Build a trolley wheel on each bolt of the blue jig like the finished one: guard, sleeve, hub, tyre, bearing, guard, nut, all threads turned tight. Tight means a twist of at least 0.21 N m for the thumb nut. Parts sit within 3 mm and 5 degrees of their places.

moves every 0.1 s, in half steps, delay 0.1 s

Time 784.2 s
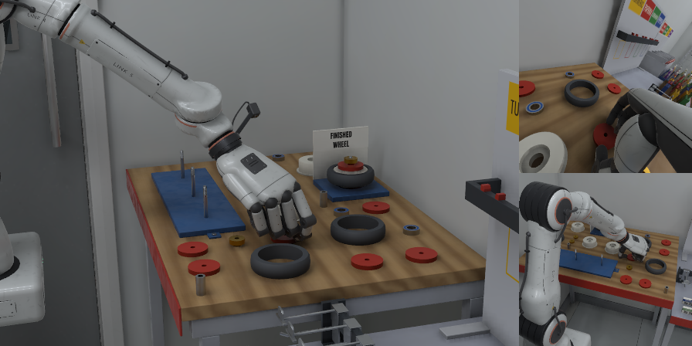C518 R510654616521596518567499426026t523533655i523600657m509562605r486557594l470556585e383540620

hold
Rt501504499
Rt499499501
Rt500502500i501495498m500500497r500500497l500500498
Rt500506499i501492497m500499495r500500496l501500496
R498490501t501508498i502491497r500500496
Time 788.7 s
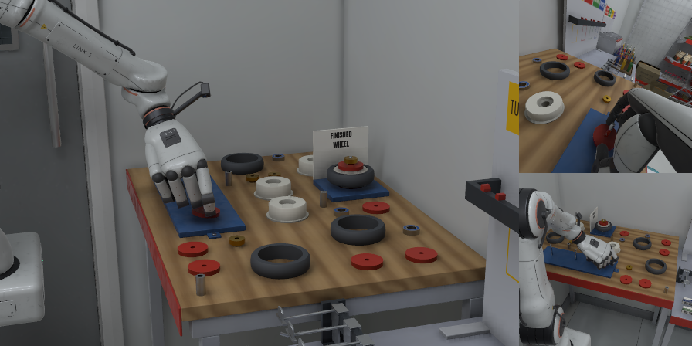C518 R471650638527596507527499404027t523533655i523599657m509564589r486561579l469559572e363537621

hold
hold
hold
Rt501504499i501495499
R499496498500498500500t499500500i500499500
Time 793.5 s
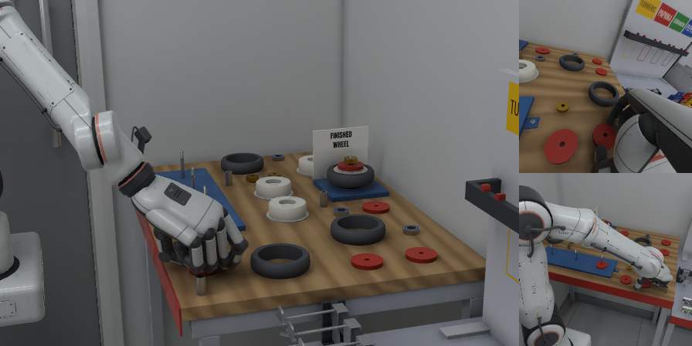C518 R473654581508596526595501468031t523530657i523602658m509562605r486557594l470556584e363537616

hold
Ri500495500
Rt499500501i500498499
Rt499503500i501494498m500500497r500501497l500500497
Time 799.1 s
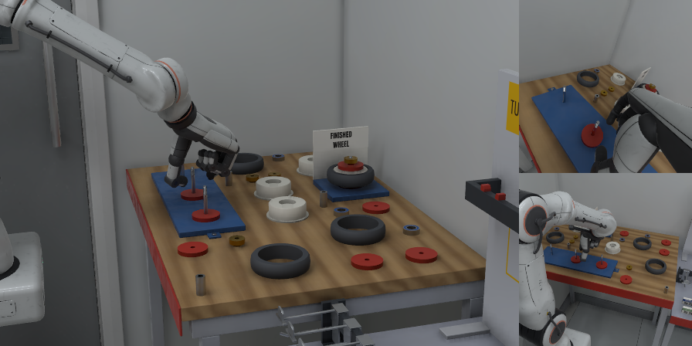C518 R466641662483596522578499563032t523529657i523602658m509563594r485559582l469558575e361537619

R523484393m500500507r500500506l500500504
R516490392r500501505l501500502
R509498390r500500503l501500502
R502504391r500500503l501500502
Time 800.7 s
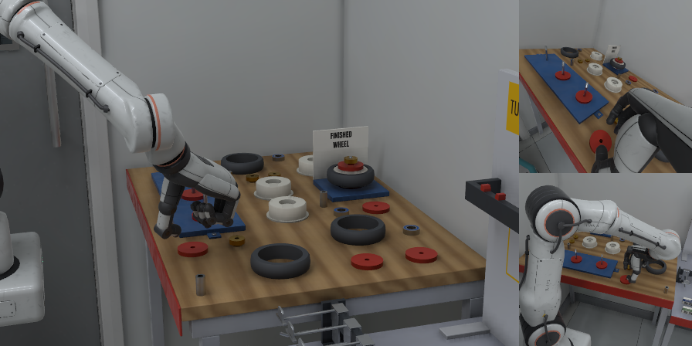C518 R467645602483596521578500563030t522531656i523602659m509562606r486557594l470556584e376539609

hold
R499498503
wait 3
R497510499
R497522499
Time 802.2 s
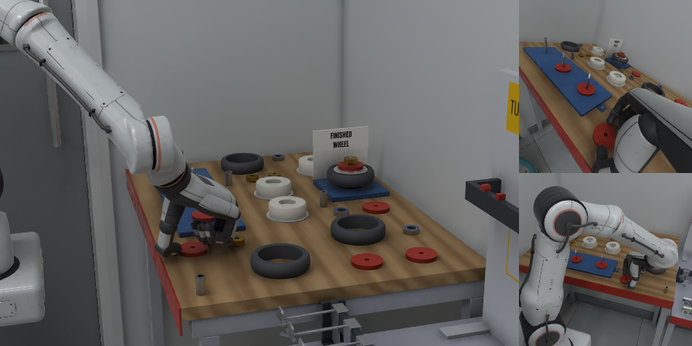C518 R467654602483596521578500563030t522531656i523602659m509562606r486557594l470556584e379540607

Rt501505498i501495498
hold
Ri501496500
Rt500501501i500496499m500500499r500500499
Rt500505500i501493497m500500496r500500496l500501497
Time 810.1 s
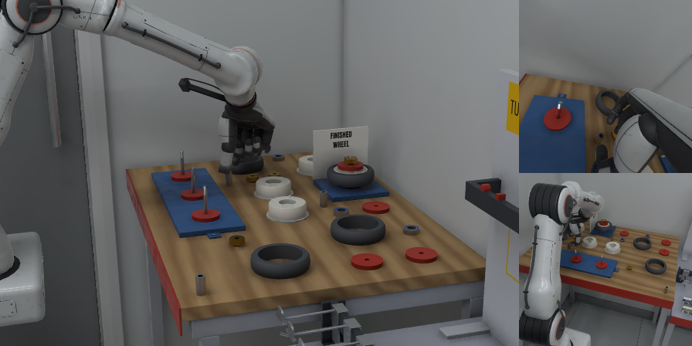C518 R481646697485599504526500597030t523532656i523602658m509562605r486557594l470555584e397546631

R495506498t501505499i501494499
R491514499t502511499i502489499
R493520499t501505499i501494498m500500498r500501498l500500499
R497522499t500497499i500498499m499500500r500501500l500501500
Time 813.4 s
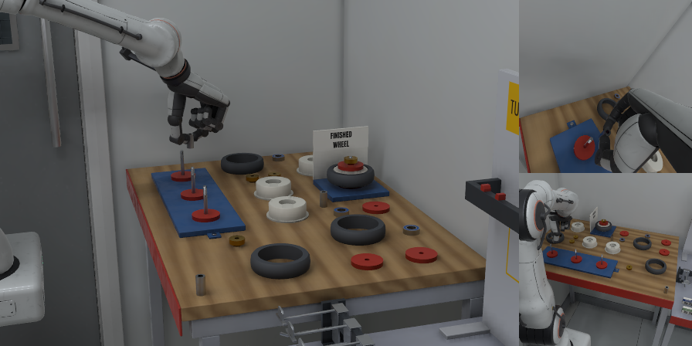C518 R459631701489599511567499574001t524550654i526581656m509563589r486560580l469559573e362537620

hold
hold
R486500502502500499500
R472502505505500496500
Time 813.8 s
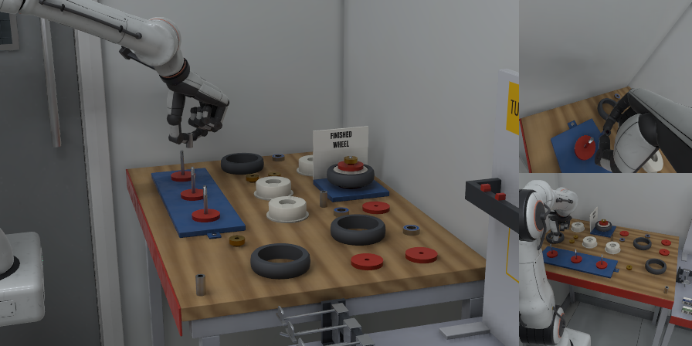C518 R459631701489599511567499574001t524550654i526581656m509564589r486560580l469560572e361537620

R472504505507500495500
R484506502
R494506500
R497508499
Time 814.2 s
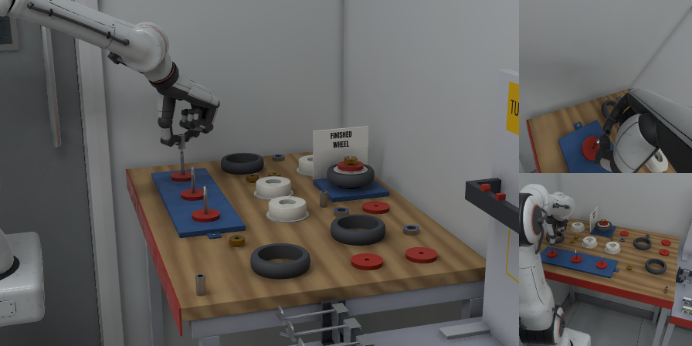C518 R454632703491599514567495574001t524550654i526581656m509564589r486560580l469560572e357537617

R501520497
R501534497
R499546498
R499554498
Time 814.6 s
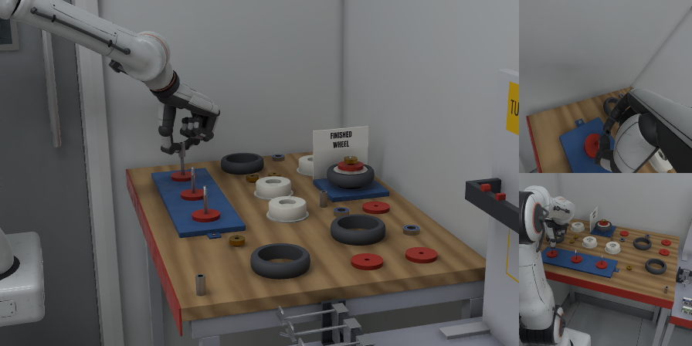C518 R454638703491599514567495574001t524550654i526581656m509564589r486560580l469560572e359537618

R499546498
R499530498
R499514498
hold
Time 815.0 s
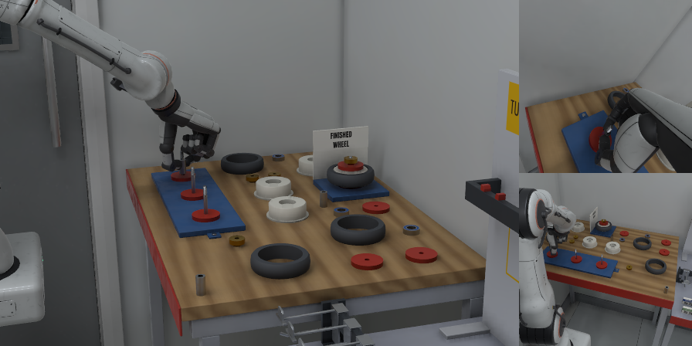C518 R454647703491599514567496574001t524550654i526581656m509564589r486560580l469560572e363537621

hold
R497498499500502500500t501504499i501495498
R497494499500504500500t500501499i500498499
R499478498t500499500i500501500
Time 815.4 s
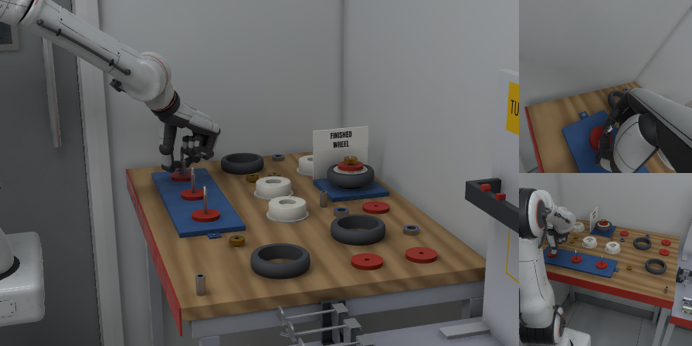C518 R454647703491599514568496573001t524550654i526581657m509564589r486560580l469560572e363537621

R507462495500504500500t500499500
R533454480500514500500t500498500i500502500
R560456462500526500500t500498500i500502500
R577466451501534502500t500494500i499507500m500499503r500499502l500499502
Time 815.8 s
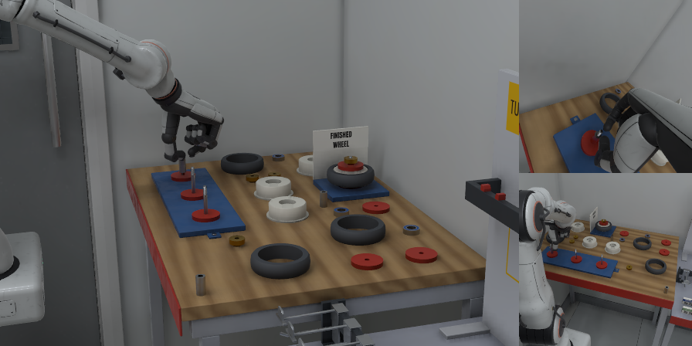C518 R459639700492599515573495568004t524548654i526583657m509564589r486560580l469560572e360537619

R586478447498536501500i499508500m500499508r500499505l501498505
R590490445498536501500i499506500m500499508r500499505l502495506
R588494446498536501500m500500509r500498509l500499505
R590496445498538501500m499500508l500500505
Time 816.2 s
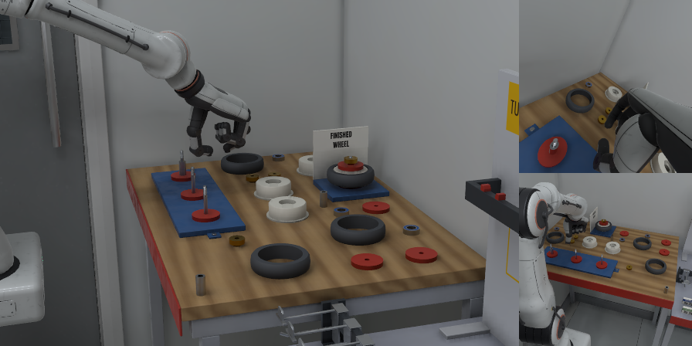C518 R477635689494598517589497546013t524543654i525591657m509562597r486559585l470556577e364537621

R590498445497538499500m499499507r500499507l500500504
R590504445497538499500m500500503r500500503l501500502
R588506446497538499500m500500502r500500503l500500502
R587508444496536500500l501500502
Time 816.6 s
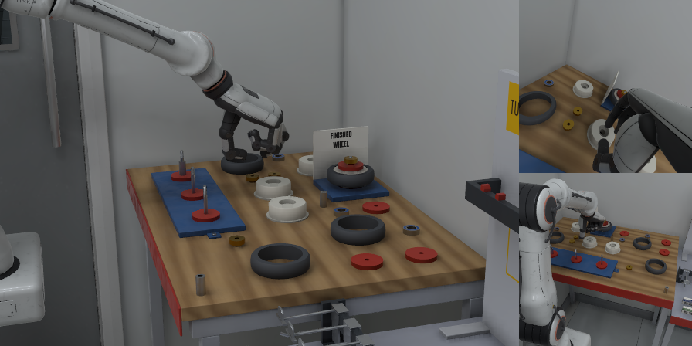C518 R497635678498598518598499520013t524542654i525591657m509562604r486557592l469556582e374538624

R589510443496536500500
R588514446497538499500
R588518446497538499500l500499501
R583526448497536499500
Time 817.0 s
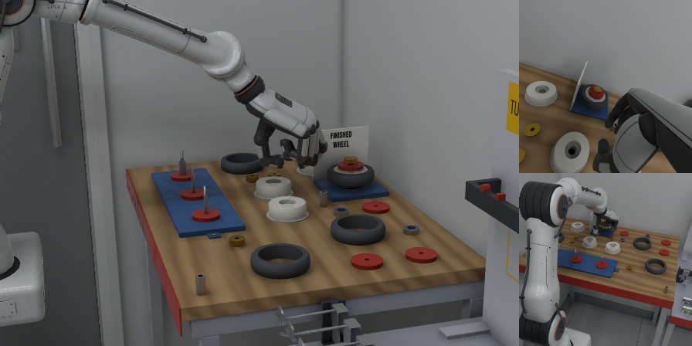C518 R516638667501598517600501493013t524542654i525591657m509562605r486557594l470556584e387542626

R574532454497532497500
R550534469497524497500
R527528482497516499500
R510516492
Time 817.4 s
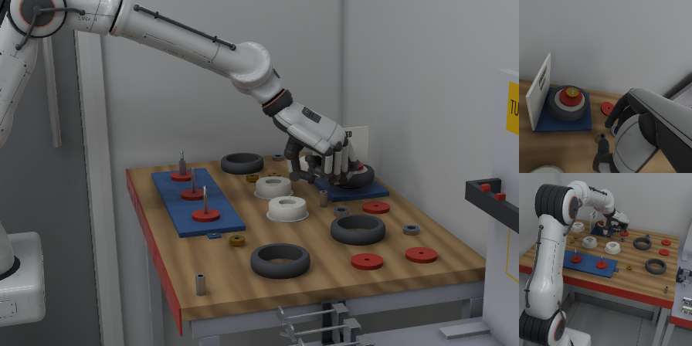C518 R530644659503599516596501473013t524542654i525591657m509562605r486557594l470555584e399547629

R501506497
hold
R498500501499500498500
hold
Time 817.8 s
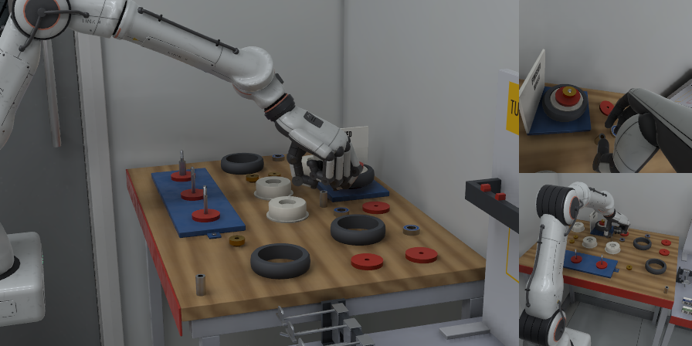C518 R531646658504599515596500471013t524542654i525591657m509562605r486557594l470555584e401548629

R499498498
R499500498
R497512499
R496528500
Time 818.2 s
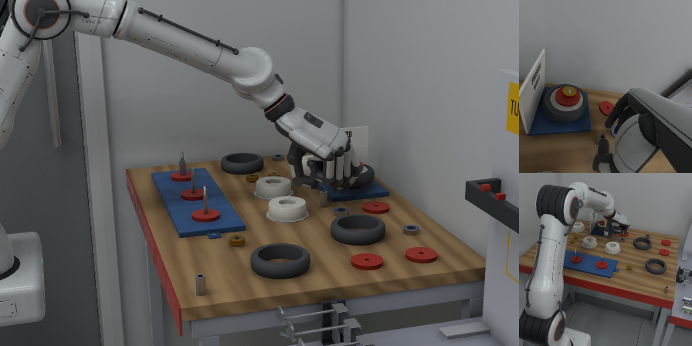C518 R531646658505599515596500471013t524542654i525591657m509562605r486557594l470555584e401548629

R496530500
R496524500
R498512501
hold
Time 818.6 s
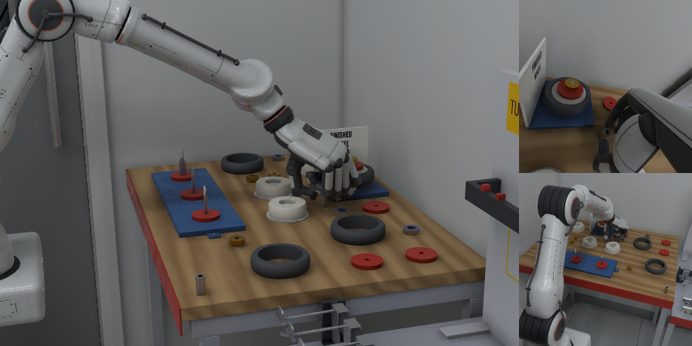C518 R531652658504599515596500471013t524542654i525591657m509562605r486557594l470555584e403549630

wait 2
Rt500505501i500495500
hold
Rt500504500i500494500
Rt500503500i501494500
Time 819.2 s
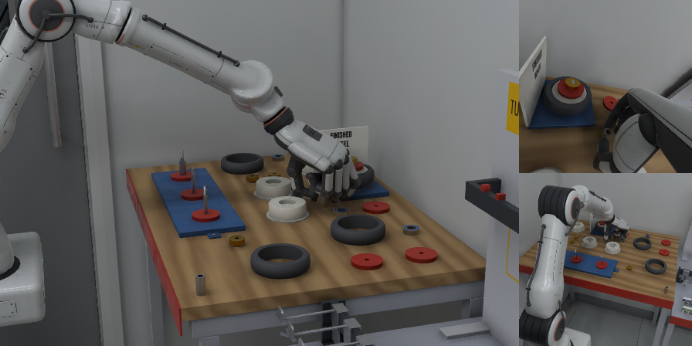C518 R531653658505599515596500471008t524546655i525588657m509562605r486557594l470555584e403549630

Ri501494500
Rt500502500i501494500
Rt500499499i500499499
Rt500501499i500497498r500500499
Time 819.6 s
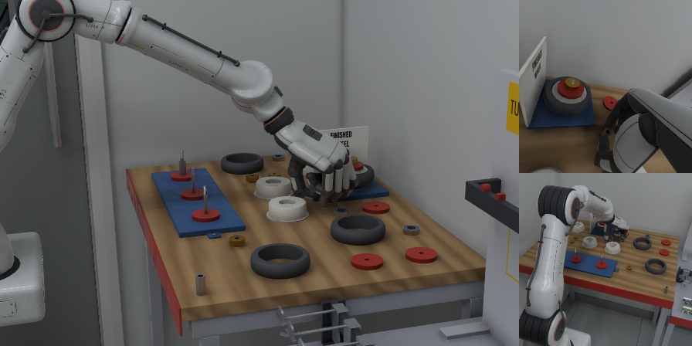C518 R531653658505599515596500471003t524548655i526583658m509562605r486557594l470555584e403549630

Rt501504498i501496497m500500496r500500496l501501497
Rt501507497i501494497l501501496
R497486497500498500500m500500495r500500496
R492466497500494500500t501506498i501494498m500500495r500500496l501501496
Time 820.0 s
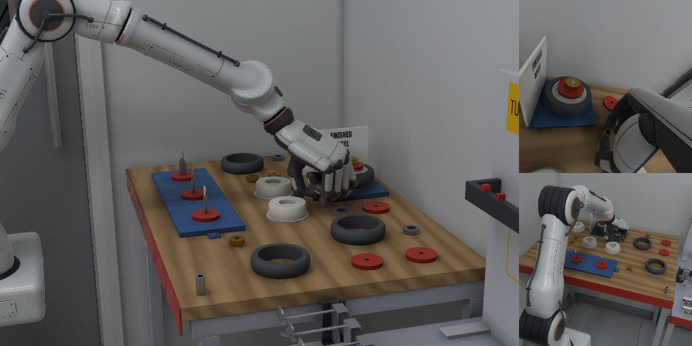C518 R531653658505599515596500471002t524549654i526581656m509562602r486557591l470556582e403549630

R474448489500486500500r500500496
R445438477500476500500m500500496r500500496l501501497
R423442467502468499500t501506498i501493497m500500496r500501496l500501497
R414454466503464501500
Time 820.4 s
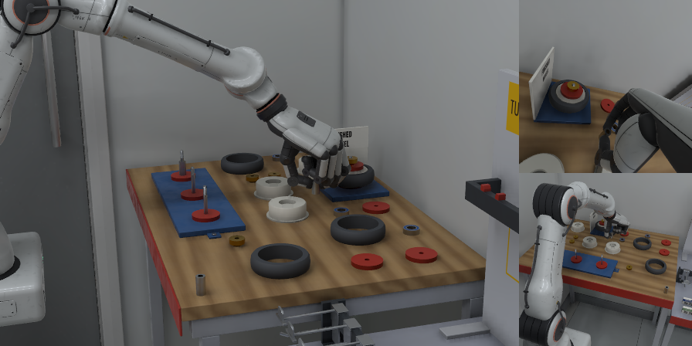C518 R525643656503599515598500481001t524549654i526581657m509562597r486557586l470557578e395545627

R413468467501464502500t501507498m500500496r499501496l500501497
R413474467501464502500m500500496r499501496l500501497
R409478464501464502500
R407480463502464504500m500502498r500502498l500501498
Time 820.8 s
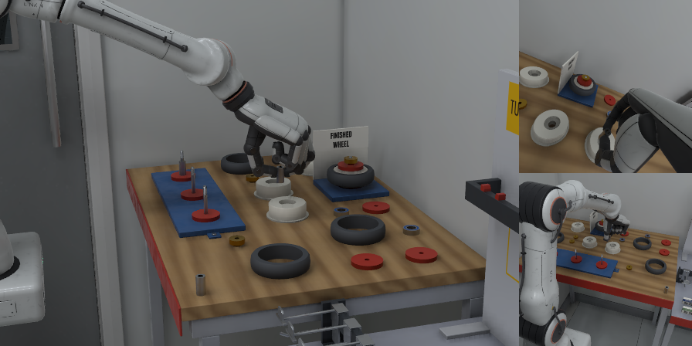C518 R506636649500599515600499507001t524549654i526580657m509562592r486558582l470559574e377539621

R405484464502464504500
R407486463502462504500
R414490466502466504500m500501499r499502499
R435492475502474504500
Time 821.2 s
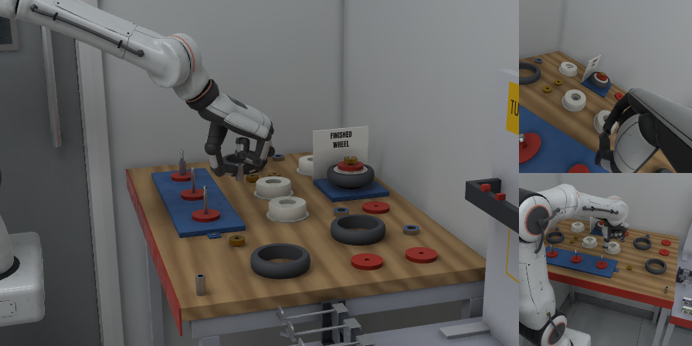C518 R486632641496599515594498533002t524549654i526580657m509564590r486560580l469560572e362537619

R459496485500482504500
R480500493
R492502497
hold
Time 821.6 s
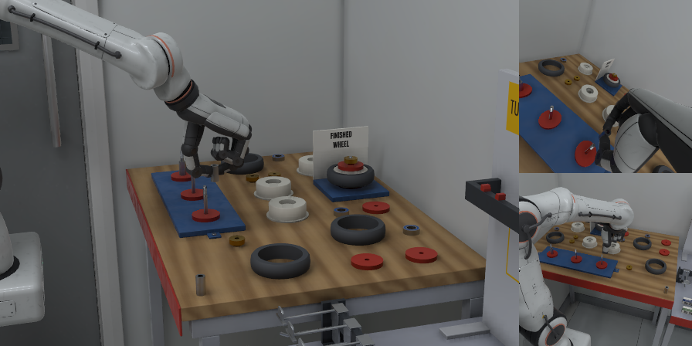C518 R476631637494599514589499546002t524549654i526580657m509565589r485561579l469560572e356537619

hold
hold
hold
hold
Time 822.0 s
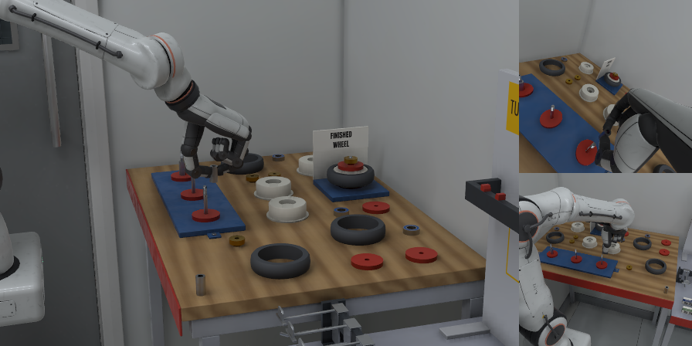C518 R476631637493599514589500546002t524549654i526580657m509565589r485561579l469560572e356537619

hold
R485502500500500496500
R470504500501500493500
R471504499501500493500
R485506500
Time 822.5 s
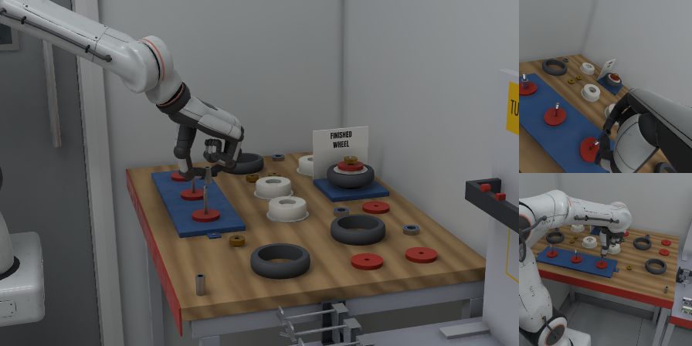C518 R472632637496599515589497546002t524549654i526580657m509565589r485561579l469560572e352537619

R494508500t503507498
R498510501500500500500
R500520500
R499534498
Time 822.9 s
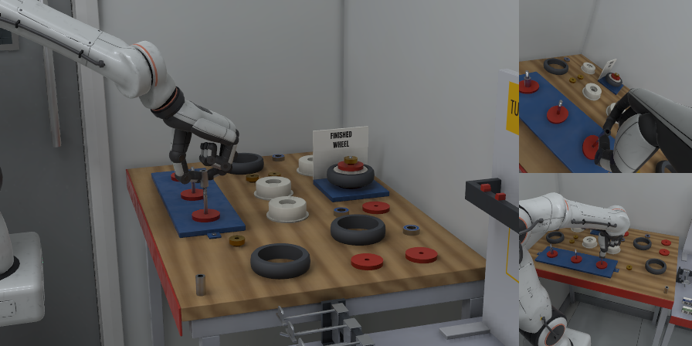C518 R471634637497599515589496546002t525549655i526581657m509565589r485561579l469560572e350537620

R497548499
R500554500
R498546501
R497532499
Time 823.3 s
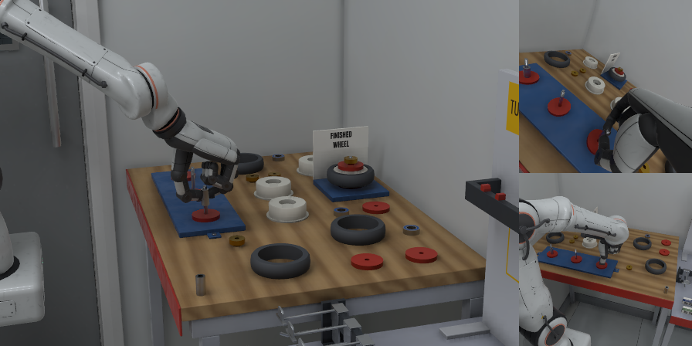C518 R471645637497599515589496546002t525550655i526581657m509565589r485561579l469560572e355537619

R497514499
hold
R498500501
hold
Rt501505498i500495498
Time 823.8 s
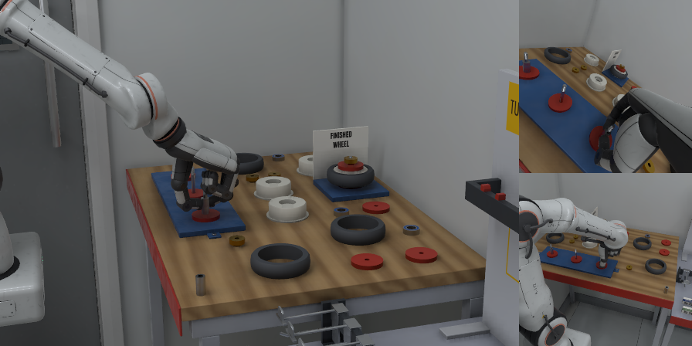C518 R471648637497599515589496546002t525550655i526581657m509565589r485561579l469560572e357537619

Rt500502499i500498499
R499496498499502498500t500499500i500501500
R500480496t500498500
R501464487500502500500t500498500i500502500
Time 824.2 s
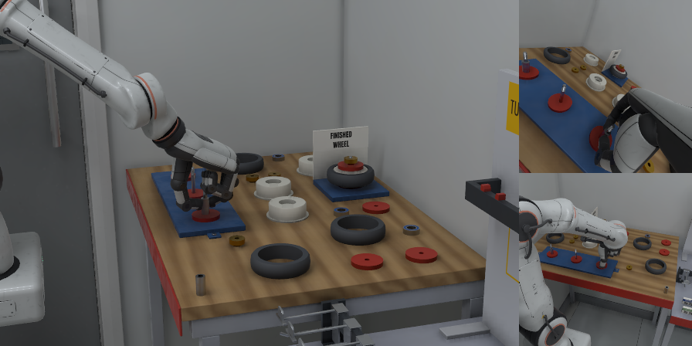C518 R471647637498599514589496545004t524549655i526582658m509565589r485561579l469560572e356537619

R501454456t500498500i500502499
R503458423t500495500i499507499m500499503r500499502l500499502
R505472403501500502500t500494500i499508499m500499508
R506488396500500504500t500496500i499506500m500499508r500497508l501497507
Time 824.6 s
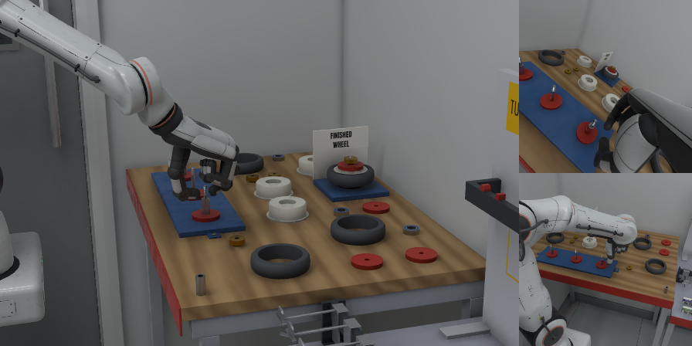C518 R472638626498599515589495544009t524545655i525587657m509564590r486560580l469559573e354537620

R506498394m500500509r500498505l502496506
R506504396m500499508r501496506l501498507
R505510396499500503500m500499507r500498505l501499505
R506512396r500498504l500501504
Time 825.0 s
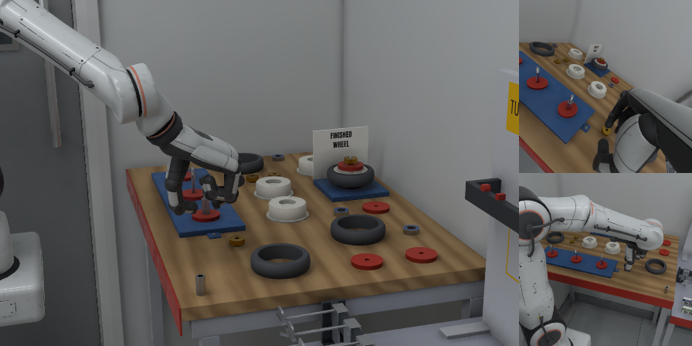C518 R473638603497599515590496544014t524542655i524591657m509562602r486556588l470555581e362537617

R506514394499500503500m500500502r500500503l501500503
R505516396497502503500r500501502
R505518396497502503500m500500501r500501502
R505518396499500503500r500501502
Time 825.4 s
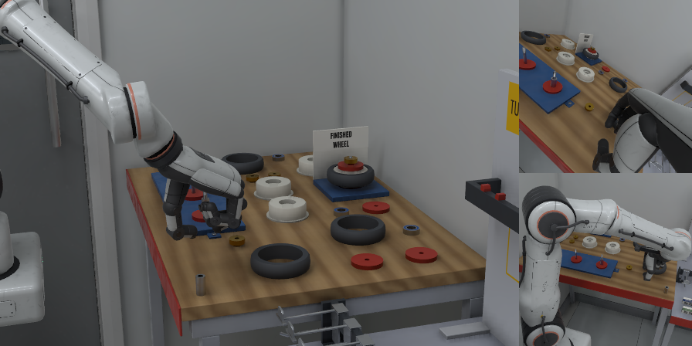C518 R475641581495599515590498544014t524542655i524592657m509562605r486556592l470556584e373538609

R505518403499500503500
R504518412
R503514434
R502510458498500501500
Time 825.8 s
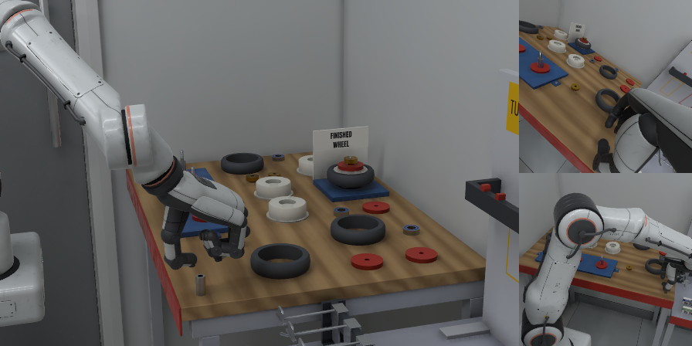C518 R476645560494599515590499544013t524542655i524592657m509562605r486557593l470555584e382543597

R499504481
R498500496
hold
hold
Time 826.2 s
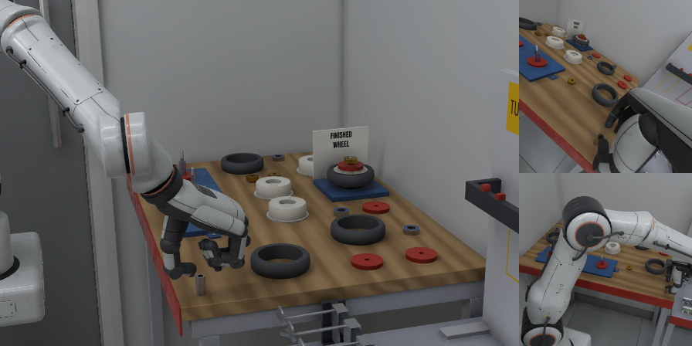C518 R476646556493599515590500544013t524542655i524592657m509562605r486557594l470555584e385544594

hold
R499498503
R500498504
hold
hold
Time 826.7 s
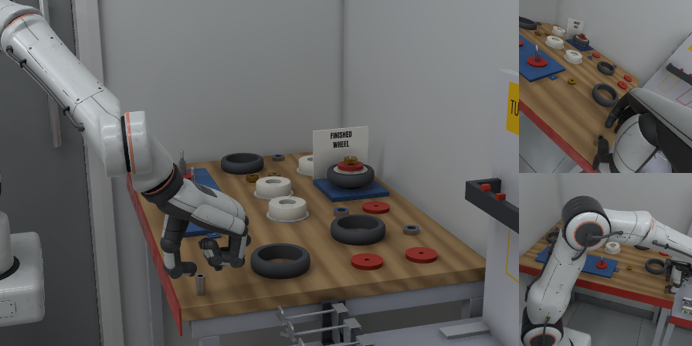C518 R476646556493599515590500544013t524542655i524592657m509562605r486557594l470555584e385544594

R498498501
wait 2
R494504500
R489512500
R489520500
